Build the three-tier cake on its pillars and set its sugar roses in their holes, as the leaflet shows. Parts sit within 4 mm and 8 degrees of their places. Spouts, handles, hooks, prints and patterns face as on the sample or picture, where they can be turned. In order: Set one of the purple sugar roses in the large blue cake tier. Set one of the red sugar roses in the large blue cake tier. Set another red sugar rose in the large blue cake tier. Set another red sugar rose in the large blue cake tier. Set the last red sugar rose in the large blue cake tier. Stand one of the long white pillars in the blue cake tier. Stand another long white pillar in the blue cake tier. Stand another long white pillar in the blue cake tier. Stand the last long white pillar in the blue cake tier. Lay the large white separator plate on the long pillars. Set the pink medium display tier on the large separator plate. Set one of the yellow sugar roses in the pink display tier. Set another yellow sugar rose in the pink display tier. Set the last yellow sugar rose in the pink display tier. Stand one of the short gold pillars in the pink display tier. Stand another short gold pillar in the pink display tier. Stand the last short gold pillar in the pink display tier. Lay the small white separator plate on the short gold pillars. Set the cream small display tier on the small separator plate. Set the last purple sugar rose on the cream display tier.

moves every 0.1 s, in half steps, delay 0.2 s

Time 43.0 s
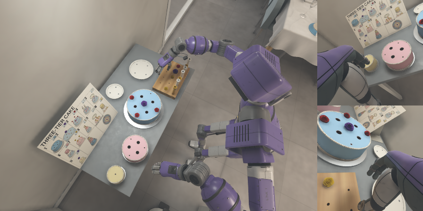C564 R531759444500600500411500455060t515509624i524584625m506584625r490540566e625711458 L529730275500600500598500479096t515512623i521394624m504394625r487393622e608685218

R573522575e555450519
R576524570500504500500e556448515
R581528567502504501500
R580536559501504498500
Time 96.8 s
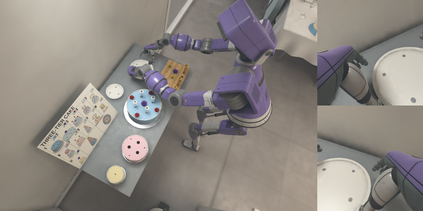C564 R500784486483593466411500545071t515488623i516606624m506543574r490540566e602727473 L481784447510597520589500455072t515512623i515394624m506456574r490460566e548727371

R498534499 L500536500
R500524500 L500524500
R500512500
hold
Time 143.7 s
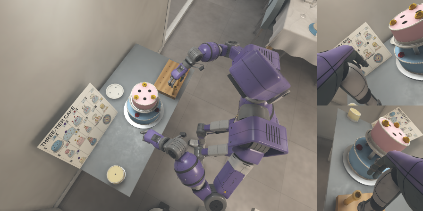C564 R550751412500600500416500445064t515507624i524586626m506586625r490540566e636715458 L509732312485598510582518446070t515512623i515399625m506456574r490460566e580721243

hold
hold
R501516498t500503500i500498500m500497500
R499532498t500508500i500493500m500491500
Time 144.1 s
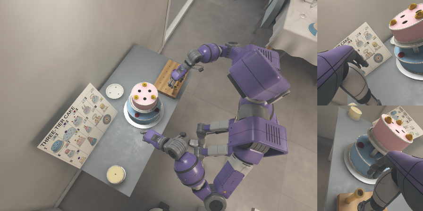C564 R550753412500600500416500445064t515507624i524586626m506586625r490540566e636716457 L509732312485598509582518446070t515512623i515399625m506456574r490460566e580721243

R501542498t500512500i500489500m500488500
R500540500t500511500i500489500m500488500
R500534500t500510500i500488500m500488500
R500526500t500510500i500487500m500487500
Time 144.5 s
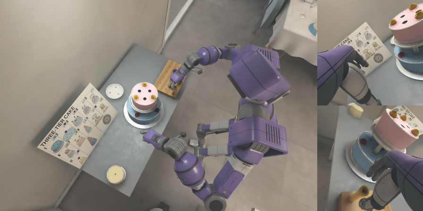C564 R550760412500600500416500445042t515518625i524576626m506574626r490540566e637719455 L509732312485598509582517446070t515512623i515399625m506456574r490460566e580721243

R500512500t500510500i500486500m500487500
Rt500511500i500493500m500494500
R500500500i499495500m500497500
R500498500t500505498i499497498m500497498
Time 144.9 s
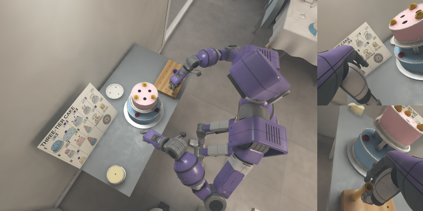C564 R550764412500600500416500445019t515528625i524561626m506561626r490540566e638720454 L509732312485598509582518446070t515512623i515399625m506456574r490460566e580721243

R500480500t501510496i498493497m499493496r500500497
R500460500t502516494i498491496m499490495
R498442499m500492496r500500497
R497430497t501517495i499491498m500491497r500500497
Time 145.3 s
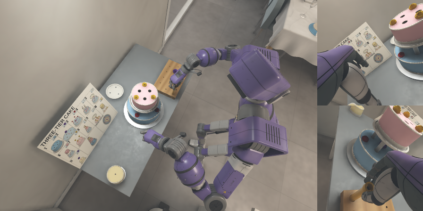C564 R550760412500600500416500445016t515529624i523560625m506560625r490540563e637718456 L509732312485598509582517446070t515512623i515399625m506456574r490460566e580721243

R488414491t500513496i499493498m500493498
R477404484r500500497
R469398477r500501497
R464402472
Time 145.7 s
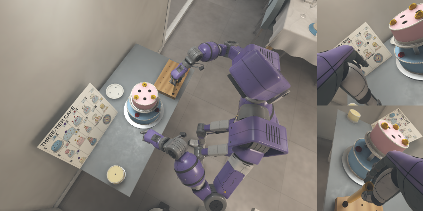C564 R548742410500600500416500445016t516529624i524560625m506560625r490540560e630714458 L509732312485598509582517446070t515512623i515399625m506456574r490460566e580721243

R457402466t499513496i499493498r500501498
R452406462
R447412459r500501498
R444414456
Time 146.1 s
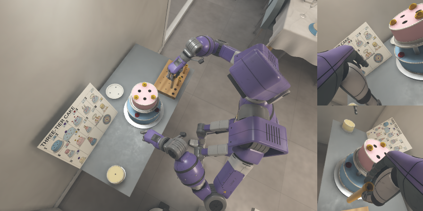C564 R539721403500600500416500445016t515529624i524560625m506560625r490542557e608712455 L509732312485598509582517446070t515512623i515399625m506456574r490460566e580721243

R441418451
R437424450
R432430446
R426438443
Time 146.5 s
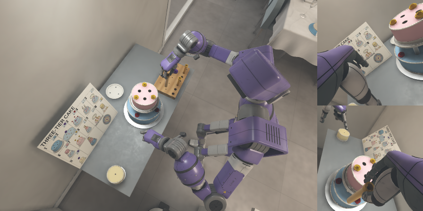C564 R526703393501600500417500445016t515529624i524560625m506560626r490542556e585704446 L509732312485598509582517446070t515512623i515399625m506456574r490460566e580721243

R423450440t500515496m500492497r500501500
R422466438t501517495i499492497m500491496
R422492438t501518494i499491497
R430518446t501519494i498491497m499490495
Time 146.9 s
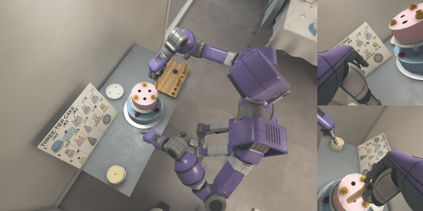C564 R510692380501600500417501445016t515529624i524560625m506560626r490543556e568693433 L509732312485598509582517446070t515512623i515399625m506456574r490460566e580721243

R455538467
R481544487
R494530498
hold
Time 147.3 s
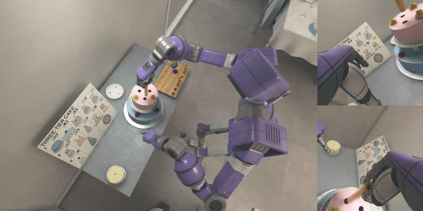C564 R500698372501600500417501445016t515529624i524560625m506560625r490543556e564694425 L509732312485598509582517446070t515512623i515399625m506456574r490460566e580721243

R500502500
hold
R500504500
R498516499
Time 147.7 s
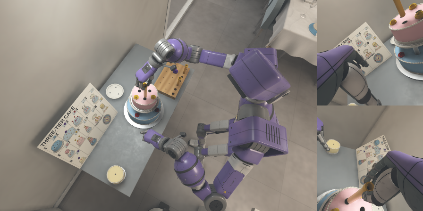C564 R499700372500600500416500445016t515529624i524560625m506560625r490543556e565695425 L509732312485598509582518446070t515512623i515399625m506456574r490460566e580721243

R495528497
R497528497
R498520499
R499514502
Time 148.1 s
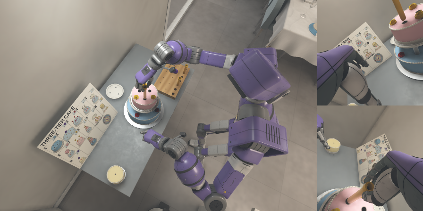C564 R499704372500600500416500445016t515529624i524560625m506560625r490543556e565696425 L509732312485598509582517446070t515512623i515399625m506456574r490460566e580721243

R500512500
R500508500
hold
hold
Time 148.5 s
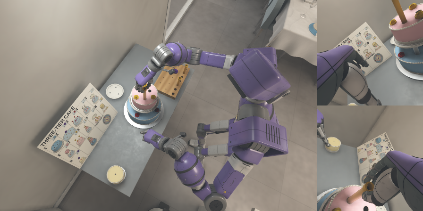C564 R499707372500600500416500445015t515529624i524560625m506559625r490543556e566699425 L509732312485598509582518446070t515512623i515399625m506456574r490460566e580721243

R504512501t502528490i498486495m500486494
R506524502t502533487i497484494m500484492
R503540503t503534486i497483494m499483492
R501556502
R499566502
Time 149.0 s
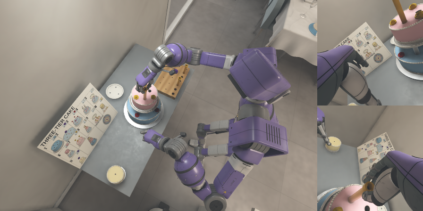C564 R499709372499600500416499445015t515529624i524559625m507559625r490543556e567700426 L509732312485598509582518446070t515512623i515399625m506456574r490460566e580721243

R499568502
R501560502
R502546501
R500530500
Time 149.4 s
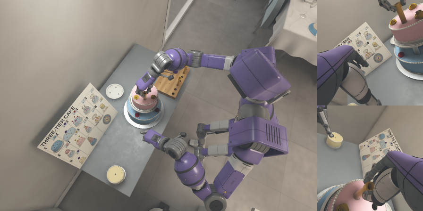C564 R499721372500600500416499445013t515530624i524559626m504559625r490543556e571707427 L509732312485598509582518446070t515512623i515399625m506456574r490460566e580721243

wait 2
R501508502t501525491i497488495m501487494
R501506502t500509498i499496499m501495499
R499504502t500499500i500501500m500501500
R499500502t500499500
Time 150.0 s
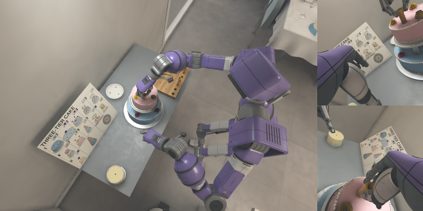C564 R499723372500600500417499445014t515530624i524559626m504559625r490543556e572709427 L509732312485598509582518446070t515512623i515399625m506456574r490460566e580721243

R500482500t500499500i500501500m499502500
R503460503t500498500i500502500m500502500
R518442517500502500500t500495499i500507499m500506499r500499501
R538440537500506500500t500490500i500513499m501511500r500498505
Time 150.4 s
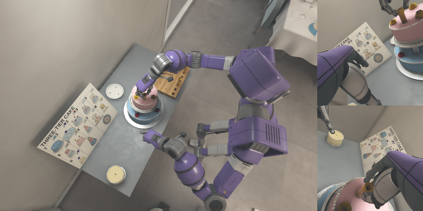C564 R500719372500600500416500445019t515527624i524561626m503562626r490543556e570706427 L509732312485598509582517446070t515512623i515399625m506456574r490460566e580721243

R557452557500508500500t500487500i500516500m502516500r500497507
R568472570501508498500t500484500i500517500m502517500r500498507
R573494574501510498500t500488500i500513500m502514500r500499505
R577506577501512498500t500493500
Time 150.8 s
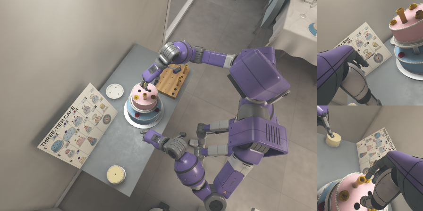C564 R511709383500600500414500449050t515514624i524579626m505578625r490540563e576704436 L509732312485598510582518446070t515512623i515399625m506456574r490460566e580721243

R575518574501512498500
R573526574501512498500r500500501
R572534571501512498500
R570542571501510498500
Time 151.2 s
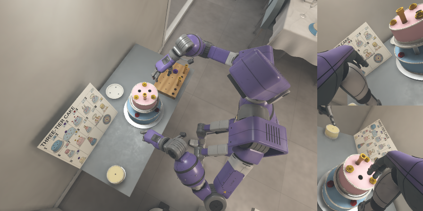C564 R527712399500600500410500457064t515507624i524586625m506586625r490540565e593708450 L509732312485598510582518446070t515512623i515399625m506456574r490460566e580721243

R569548568500510500500
R565552565500512500500
R563558565501512498500
R561562560501512498500e626444534
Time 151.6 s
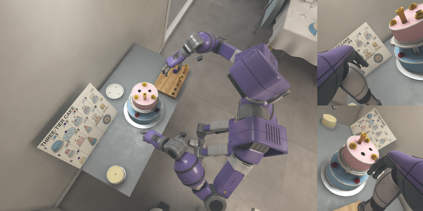C564 R542722414499600500406499465064t515507624i524586625m506586625r490540566e619708461 L509732312485598510582518446070t515512623i515399625m506456574r490460566e580721243

R551560549501510498500e609432527
R543556541500508500500e581464505
R538562537500506500500e569520483
R540578538499508498500e568550469
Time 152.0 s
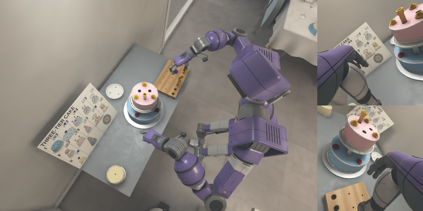C564 R552733424500600500404500472064t515507624i524586625m506586625r490540566e638698465 L509732312485598510582518446070t515512623i515399625m506456574r490460566e580721243

R533578532501508498500
R520566518
R507546506
R500522500
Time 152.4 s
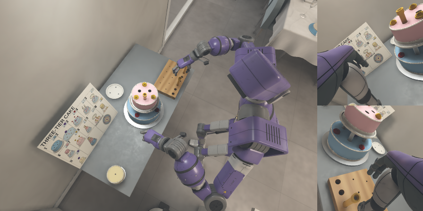C564 R559750431500600500403500477064t515507624i524586625m506586625r490540566e654706459 L509732312485598509582518446070t515512623i515399625m506456574r490460566e580721243

hold
hold
hold
hold
R500516500t500506500i499495500m500495500
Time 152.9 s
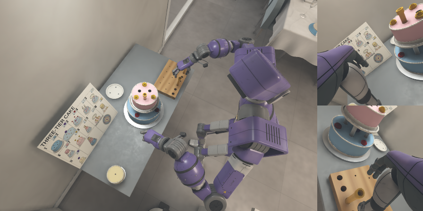C564 R559753431500600500403500477064t515507624i524586625m506586625r490540566e654707459 L509732312485598509582518446070t515512623i515399625m506456574r490460566e580721243

R500532500t500511500i499489500m500490500
R500542500t500513500i500488500m500488500
R500542500t500511500i500488500m500488500
R500534500t500510500i500488500m500488500
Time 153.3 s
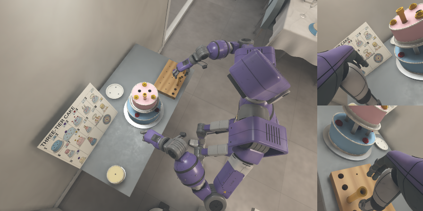C564 R559758431500600500403500477046t515516624i524577625m506577625r490540566e654709457 L509732312485598509582517446070t515512623i515399625m506456574r490460566e580721243

R500524500t500509500i500488500m500488500
R500514500t500509500i500488500m500487500
Rt500510500i500495500m500494500
Rt500504500i500497499
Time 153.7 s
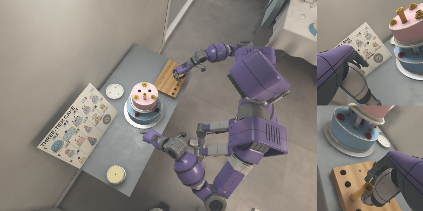C564 R559764431500600500403500477020t515527624i524562626m506562626r490540566e655712456 L509732312485598509582518446070t515512623i515399625m506456574r490460566e580721243

R500496500t501506498i499497499m500497498r500500499
R500480500t502513495i498492497m499492496r500500497
R500460500t502518494i498490497m499490495
R499446498t502518494r500500497
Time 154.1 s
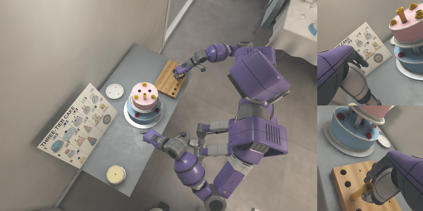C564 R559762431500600500403500477017t515529624i524561625m506561626r490540565e654711456 L509732312485598509582517446070t515512623i515399625m506456574r490460566e580721243

R493434494t502519494i499489497m500490496r500500497
R477420486
R463410476t501519494r500500497
R454410471e423480523
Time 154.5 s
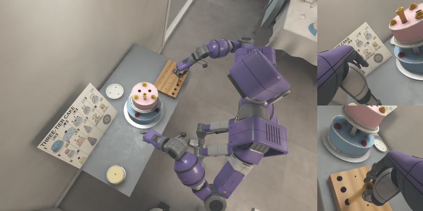C564 R557748430500600500403500477015t515530624i524560626m506560625r490540561e651705461 L509732312485598509582518446070t515512623i515399625m506456574r490460566e580721243

R451416468r500501497e414510506
R446420463e400526494
R441418459e386524486
R437420458t503519494r500501498e376518477
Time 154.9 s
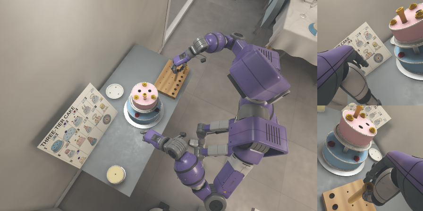C564 R547730423501600500403501477015t514529624i525559626m506560625r490541558e632705463 L509732312485598509582518446070t515512623i515399625m506456574r490460566e580721243

R433422457
R429424454499500502500
R428426452r500501500
R427432449
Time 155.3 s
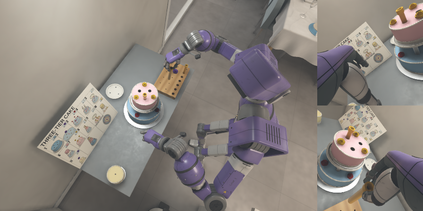C564 R533713413501600500403501477015t515529624i525559626m506560625r490542556e605707457 L509732312485598509582517446070t515512623i515399625m506456574r490460566e580721243

R425436449
R425444449
R421448446
R418460443
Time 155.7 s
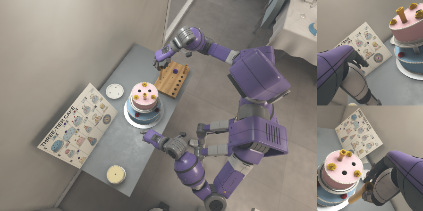C564 R517700402501600500403501477015t515529624i525559626m506560625r490543556e582700446 L509732312485598509582517446070t515512623i515399625m506456574r490460566e580721243

R414468442
R416488444
R421510448
R447528465
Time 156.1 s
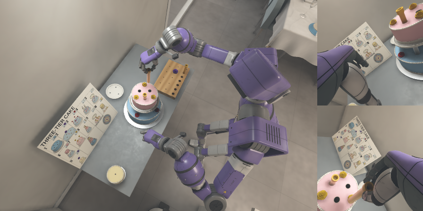C564 R498693390501600500403501477015t515529624i525559626m506560625r490543556e567691432 L509732312485598509582517446070t515512623i515399625m506456574r490460566e580721243

R475538485
R492532498
hold
hold
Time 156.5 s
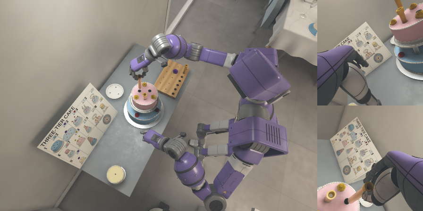C564 R491699385501600500403501477015t515529624i525559626m506560625r490543556e565693426 L509732312485598509582517446070t515512623i515399625m506456574r490460566e580721243

hold
R499516498
R497530497
R497530497
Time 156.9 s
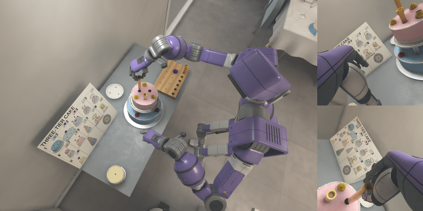C564 R491701385500600500403500477015t515529624i525559626m506560625r490543556e565694427 L509732312485598509582518446070t515512623i515399625m506456574r490460566e580721243

R500518500i497489496
R500516500
R500512500
R500508500
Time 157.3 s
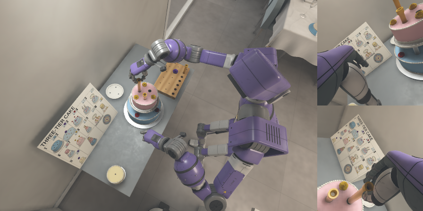C564 R491706384500600500403500477015t515529624i524559626m506560625r490543556e566697427 L509732312485598509582517446070t515512623i515399625m506456574r490460566e580721243

hold
hold
R503514503t504528489i497485494m499487494
R505526505t504533486i497482492m499485492
R503542505
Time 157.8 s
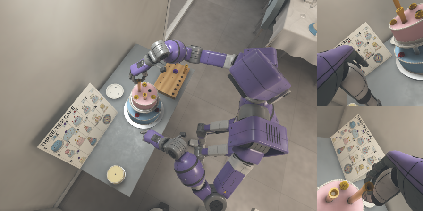C564 R491707384499600500403499477015t515530624i523559625m506559625r490543556e567697427 L509732312485598509582518446070t515512623i515399625m506456574r490460566e580721243

R501556502t504533486m500485493
R499566502
R499568502
R502562501
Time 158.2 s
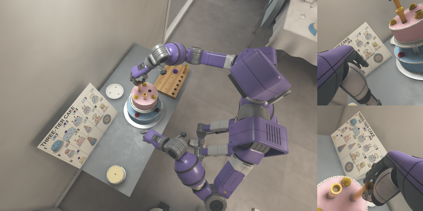C564 R491715385499600500403499477014t515530624i525558625m505559625r490543556e569703428 L509732312485598509582518446070t515512623i515399625m506456574r490460566e580721243

R502550501
R500532500
hold
R502512501
